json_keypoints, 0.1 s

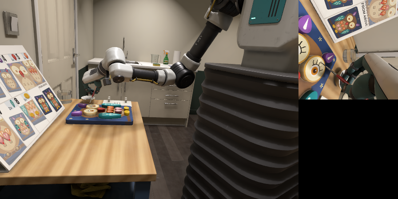R 414 -509 83, -25 -53 -81, 90 -43 0, 4, tips 15 37 124, 22 57 125, 5 55 125, -10 40 59, -21 40 53. Base. Camera 595 309 305, -49 -83 -28, -87 48 9
{"arm": {"points": [444.2, -445.7, 179.7, 403.4, -504.4, 82.6, 424.8, -514.5, 82.6], "thumb": [14.9, 37.5, 124.1], "index": [22.1, 56.8, 125.3], "middle": [5.3, 55.4, 125.5], "ring": [-9.7, 39.6, 58.7], "little": [-21.2, 39.7, 52.7]}, "base": [0.0, 0.0, 0.000]}

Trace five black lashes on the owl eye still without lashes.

{"arm": {"points": [438.8, -444.7, 182.0, 399.7, -504.3, 84.9, 417.8, -512.9, 84.9], "thumb": [16.3, 49.1, 120.3], "index": [21.4, 51.4, 123.4], "middle": [5.9, 49.6, 122.5], "ring": [-9.9, 39.8, 58.7], "little": [-20.7, 39.7, 52.5]}}
